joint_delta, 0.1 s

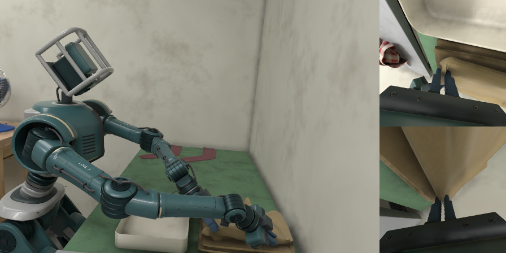R joints 72 32 -70 44 -85 39 -166, 752 -259 58, 68 38 -62, 3 84 54, 9. L joints 80 -20 -91 50 47 -57 72, 577 -234 69, 61 -30 -73, 24 95 -19, 10. Torso joints 297. Base. Camera 474 -1087 551, 1 98 -20, 100 1 7

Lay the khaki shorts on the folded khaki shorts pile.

R498498502492502500493497 L498498501494502505494496 B500500500
